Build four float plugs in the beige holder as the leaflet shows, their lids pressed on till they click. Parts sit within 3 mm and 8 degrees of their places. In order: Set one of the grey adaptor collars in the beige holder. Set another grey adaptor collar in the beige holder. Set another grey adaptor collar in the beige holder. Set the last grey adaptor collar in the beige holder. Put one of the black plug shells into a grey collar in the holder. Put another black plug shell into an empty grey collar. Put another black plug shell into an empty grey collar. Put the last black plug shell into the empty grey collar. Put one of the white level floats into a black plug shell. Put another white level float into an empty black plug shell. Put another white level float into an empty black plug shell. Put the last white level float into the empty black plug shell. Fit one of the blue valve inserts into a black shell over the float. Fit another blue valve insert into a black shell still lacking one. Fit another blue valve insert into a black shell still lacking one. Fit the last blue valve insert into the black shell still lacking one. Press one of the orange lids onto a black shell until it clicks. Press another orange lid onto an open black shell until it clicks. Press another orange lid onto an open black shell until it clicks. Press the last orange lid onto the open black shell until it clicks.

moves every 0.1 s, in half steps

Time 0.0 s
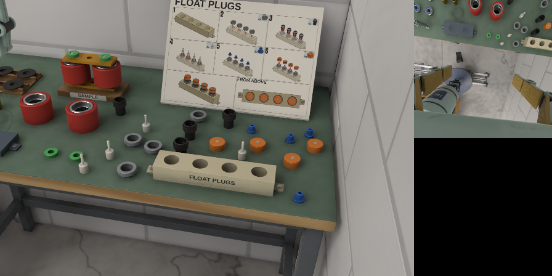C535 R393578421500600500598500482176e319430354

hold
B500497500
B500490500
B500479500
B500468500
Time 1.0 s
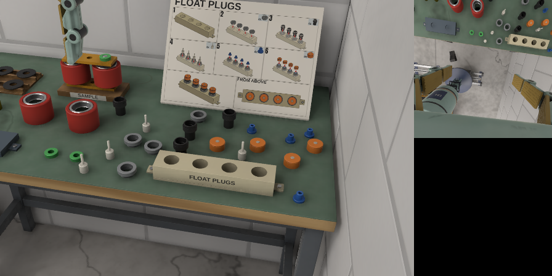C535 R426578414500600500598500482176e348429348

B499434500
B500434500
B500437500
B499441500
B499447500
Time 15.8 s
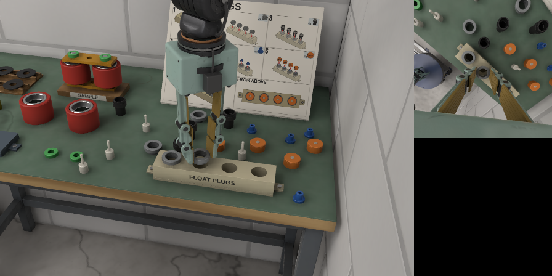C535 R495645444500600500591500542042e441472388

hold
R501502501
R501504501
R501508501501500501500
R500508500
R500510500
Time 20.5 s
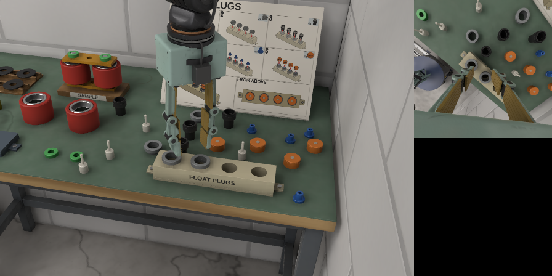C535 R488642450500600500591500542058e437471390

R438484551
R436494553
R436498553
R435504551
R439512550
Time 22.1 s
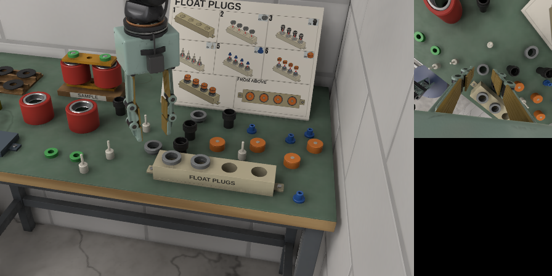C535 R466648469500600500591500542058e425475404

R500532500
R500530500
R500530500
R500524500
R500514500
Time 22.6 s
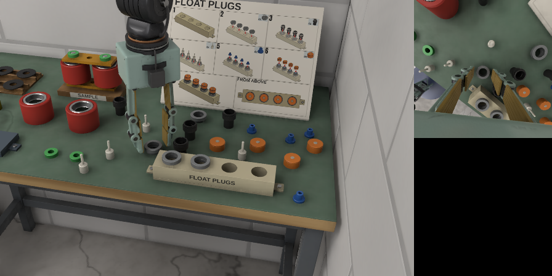C535 R466656469500600500591501542058e427479407

hold
hold
hold
R500500500500500500478
hold
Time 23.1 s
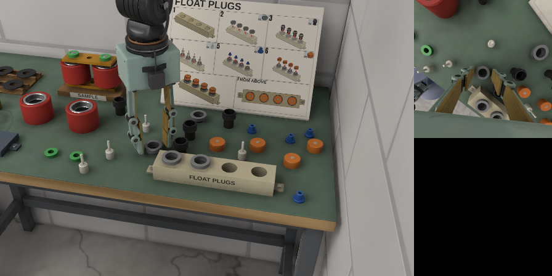C535 R466657469500600500591500542056e427480408

hold
hold
hold
hold
R500498500
R500486500
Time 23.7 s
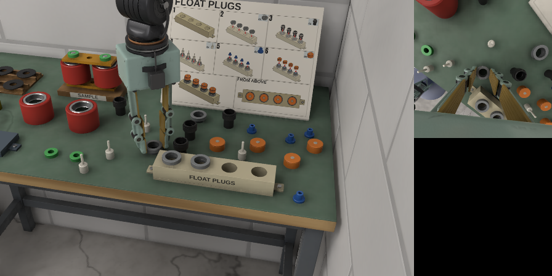C535 R466657469500600500591500542042e427480408

R501470499
R508448494
R519436488
R539430476
R558434464
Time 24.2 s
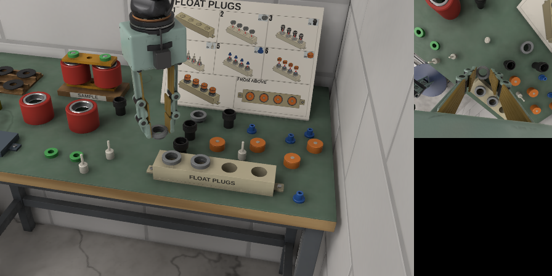C535 R472642465500600501591500542042e425472400

R574450457
R581466453
R586484452
R588492448
R588504448
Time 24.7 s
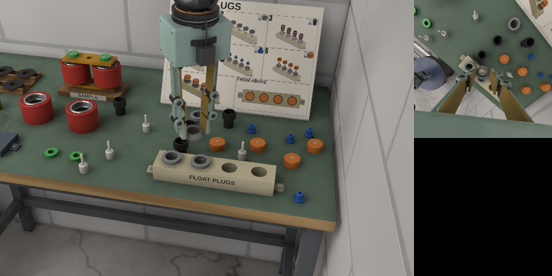C535 R493635452499600501591501542042e436469389

R585514448
R578524453
R568530460
R549532472
R529532484
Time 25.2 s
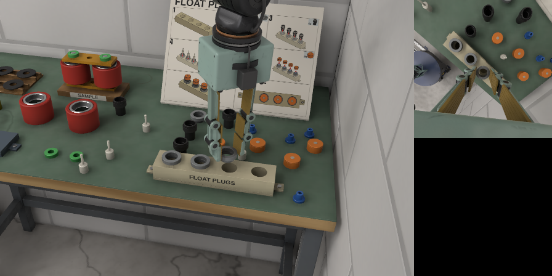C535 R510642442498600500591501542042e448475384

R513524493
R504514498
R500504500
hold
hold
hold
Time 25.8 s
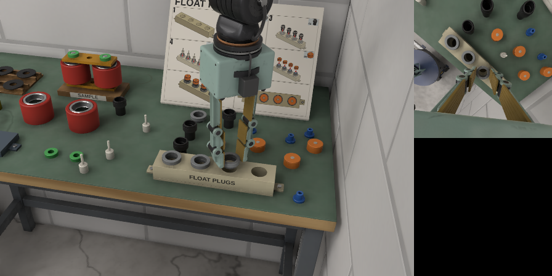C535 R511645441500600500591500542042e450477385

R499502501
R499504501499500499500
R499508501
R500510500
R500510500
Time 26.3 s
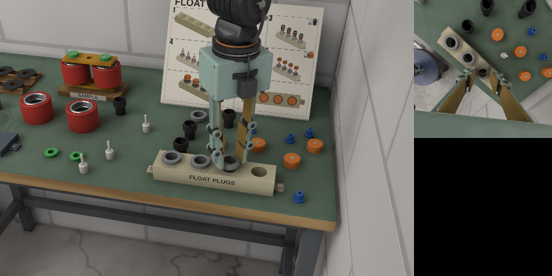C535 R511646441500600499591500542042e450477386

R500510500
R500510500
R500510500
R500508500
R500506500
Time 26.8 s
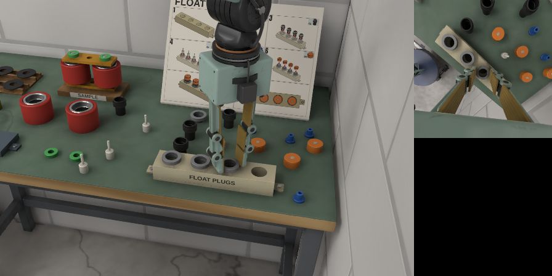C535 R511649441500600499591500542042e451479387

R500504500500500500510
hold
hold
hold
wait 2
R499484501
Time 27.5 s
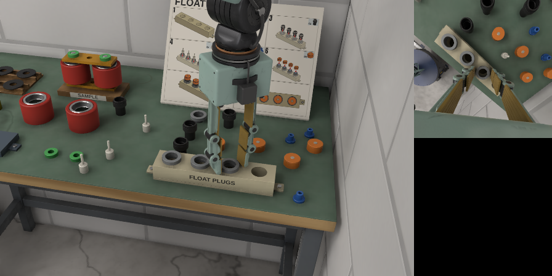C535 R511649441500600499591500542053e451479387

R496470510501500501505
R490464534
R482472563
R475478587
R470482596
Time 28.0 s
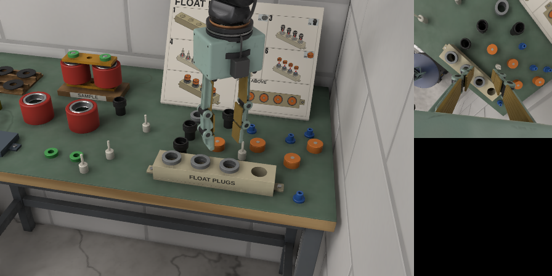C535 R507641455500600500591500542058e446478391

R470490601
R470494604
R470496604
R469500603
R469504603
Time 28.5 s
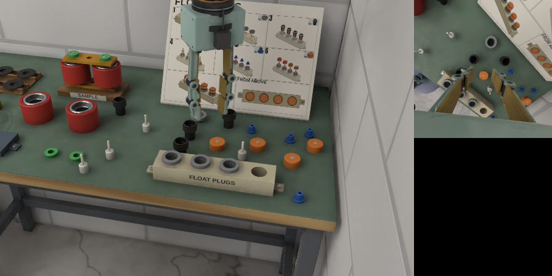C535 R499640482500600498591501541058e440487405

R470506601
R473512596
R477518580
R485524557
R490524537
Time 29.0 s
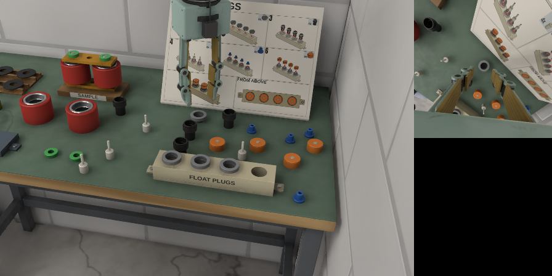C535 R494643502500600498591501542058e437500418

R495522517
R500512506
R501506499
hold
hold
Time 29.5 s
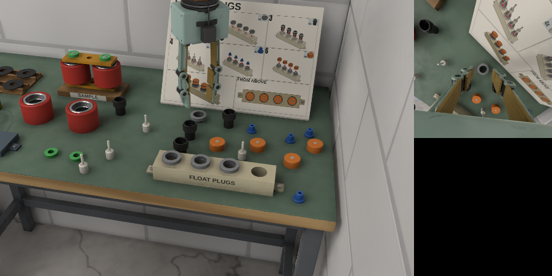C535 R493646504500600500591501542058e437502420

hold
R500512500
R500526500
R500534500
R500534500
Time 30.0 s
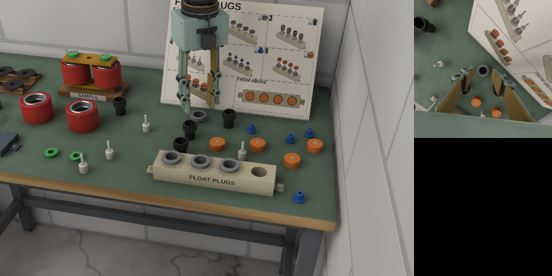C535 R493651504500600500591501542058e438504421

R500532500
R500530500
R500520500
R500512500
hold
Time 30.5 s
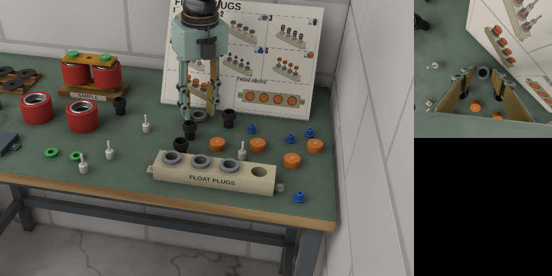C535 R493657504500600500591500542058e439508422

hold
R500500500500500500478
hold
hold
hold
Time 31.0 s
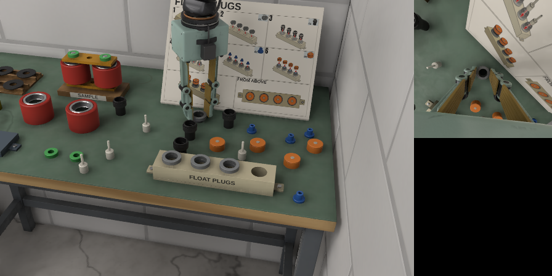C535 R493657504500600500591500542043e439508422

hold
hold
R500498500
R501486499
R503472494
R508452483
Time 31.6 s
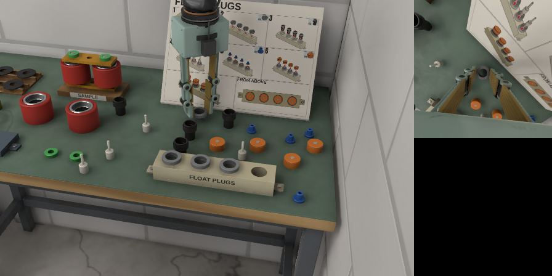C535 R494653504500600500591500542043e438506421

R516442468
R527440448
R535450434
R540462425
R543470420
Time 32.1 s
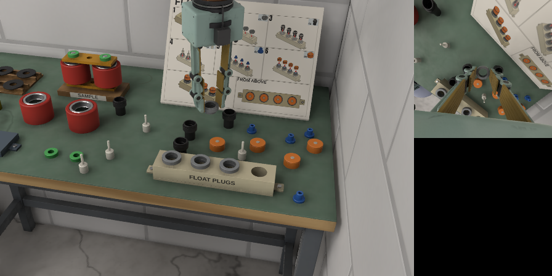C535 R502640488500600501591500542043e441493410

R544480418
R544484418
R544490415
R544492415
R544498415
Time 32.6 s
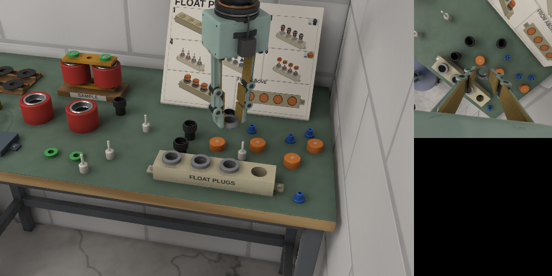C535 R512637468500600501591500542043e447484397

R546500417
R544506415
R544510415
R542516421
R538520428
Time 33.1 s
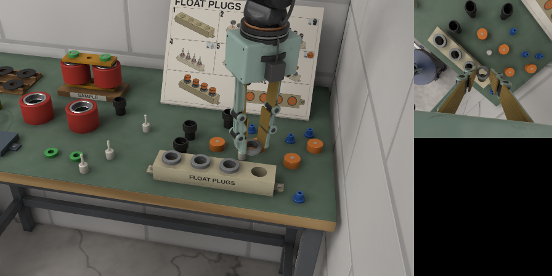C535 R524640444499600501591500542043e454481385

R528524447
R519526466
R507520484
R501514496
hold
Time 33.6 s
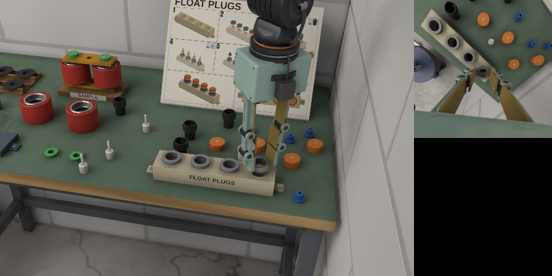C535 R527645438499600500591501542043e458482382

hold
hold
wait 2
R501502501
R500504503
R500506503
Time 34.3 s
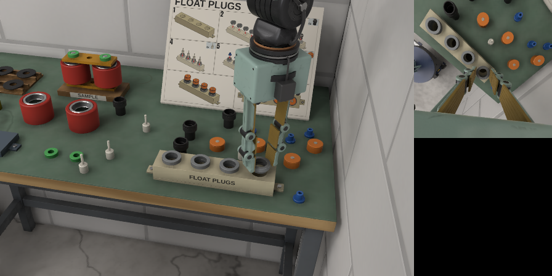C535 R527645438499600500591501542043e459483383

R499508501
R500510500
R500512500
R500510500
R500508500
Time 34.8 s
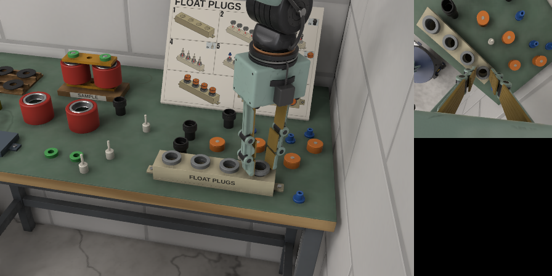C535 R527648438500600500591501542043e459484383

R500498500
hold
hold
R500500500
hold
hold
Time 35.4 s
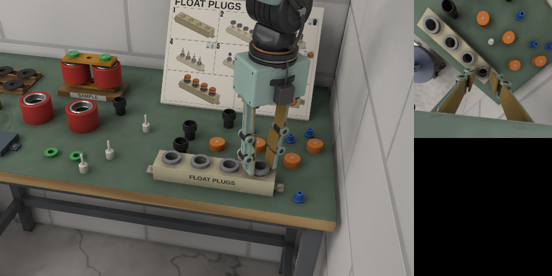C535 R527647438500600500591500542043e459484383

R500494500
R500488500
R500488500
hold
R500498500
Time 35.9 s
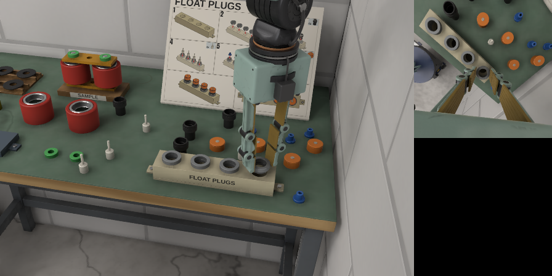C535 R527645438500600500591500542043e459483383

R499496499
hold
R500498500
hold
hold
hold
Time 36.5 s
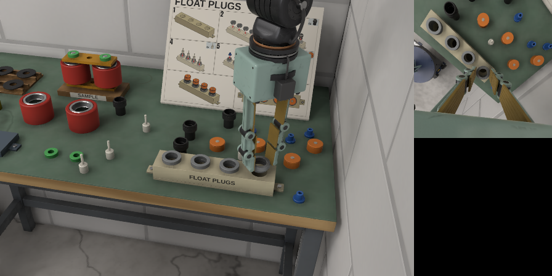C535 R527645438500600500591500542043e458482383

R500502500
R500504500
R501506499501500501500
R501506499
R501508499
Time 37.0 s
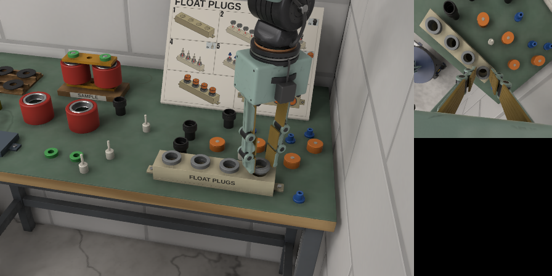C535 R527646438499600500591501542043e459483382

R500510500
R500510500
R500508500
R500508500
R500506500
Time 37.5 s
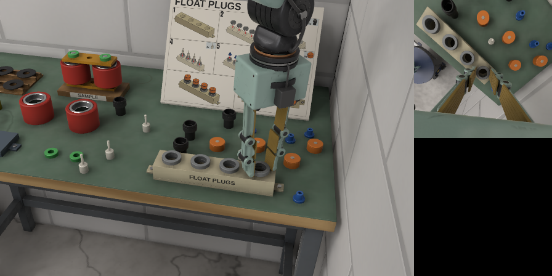C535 R527648438499600500591501542043e460484383

R500504500500500500510
hold
hold
hold
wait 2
R496486502
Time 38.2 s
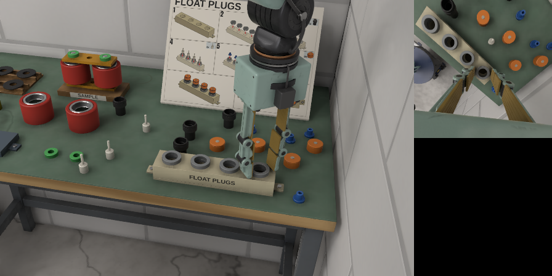C535 R527649438499600500591501542053e460485383

R489474509500500497497
R468470525
R447476544
R428482559
R420484564
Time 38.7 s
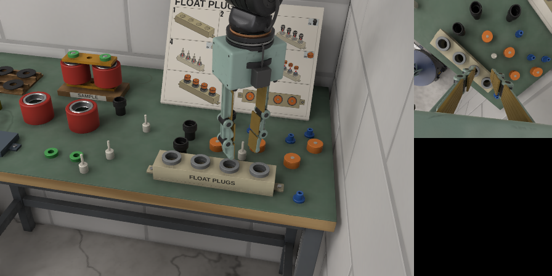C535 R517643446501600500591499542050e452479387

R416486569
R414490570
R413492569
R413494569500500503500
R416494569
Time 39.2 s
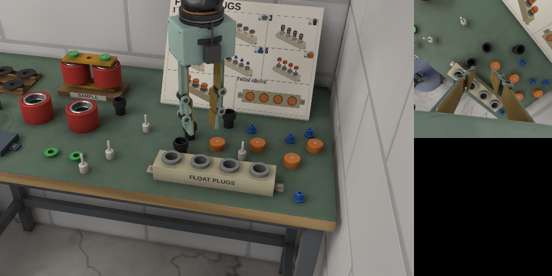C535 R493640466501600499591499541050e438477397

R416494569
R413496569
R414498570
R414500570
R416500569
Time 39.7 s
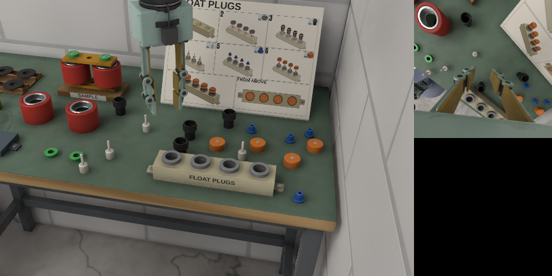C535 R471639485501600499591500541050e425478407

R413502569
R414502570
R416504569
R417508567
R422510562
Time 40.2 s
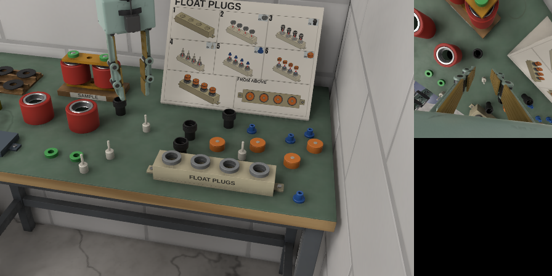C535 R449640503501600499591500541050e412482418

R434514553
R452518539
R468520525
R485518513
R496512504
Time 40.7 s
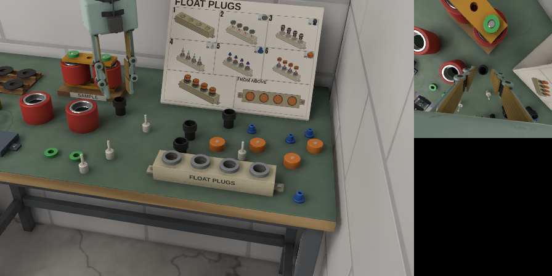C535 R439644511500600499591500541050e406487425

hold
hold
hold
hold
R500514500
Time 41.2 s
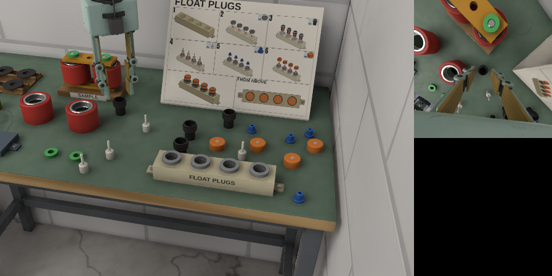C535 R439645511500600500591500542050e406487424

R500526500
R500534500
R500528500
R500520500
R500514500
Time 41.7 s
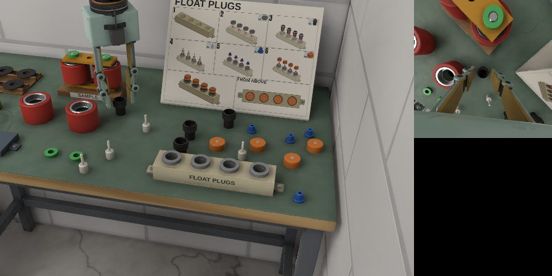C535 R439652511500600500591500541050e407491427

hold
hold
R500500500500500500478
hold
R500500500
hold
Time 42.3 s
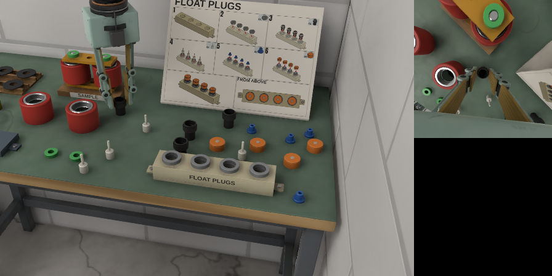C535 R439652511500600500591500541036e407491427

hold
hold
R500498500
R501486499
R506472494
R515458478
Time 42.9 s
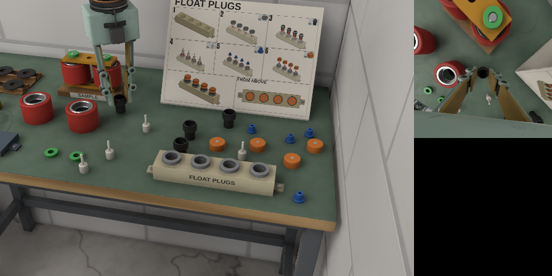C535 R440649510500600500591500541036e407489426

R524450460
R537448438
R549454422
R557464414
R558470412
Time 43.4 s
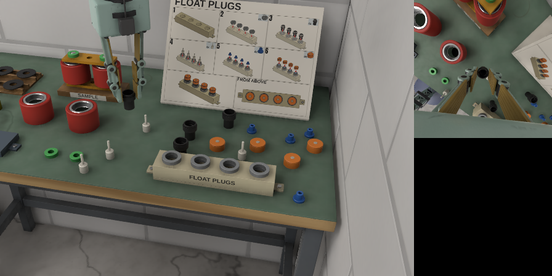C535 R450638494500600502591499541036e412476412

R558476409
R560482408
R560486408
R560490408
R561494409
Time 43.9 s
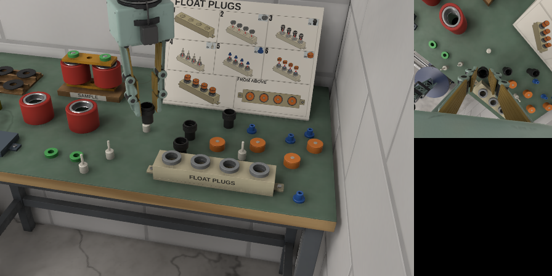C535 R465633470499600502591500541036e420466397

R558500409
R554506416
R549510428
R535518448
R522522465
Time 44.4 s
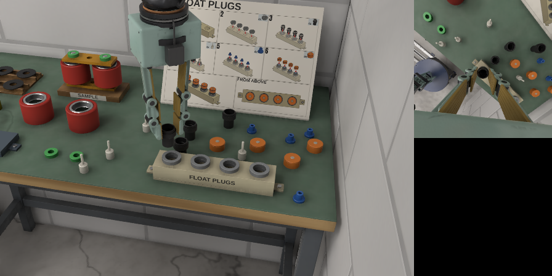C535 R477634450499600501591500541036e428463387

R509522484
R504514496
hold
hold
hold
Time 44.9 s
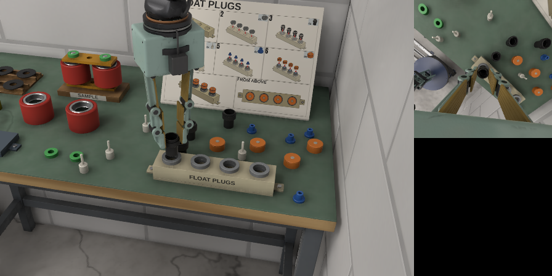C535 R479638448500600500591500542036e430464388

R500502500
R500506500
R500508500
R500510500
R500510500
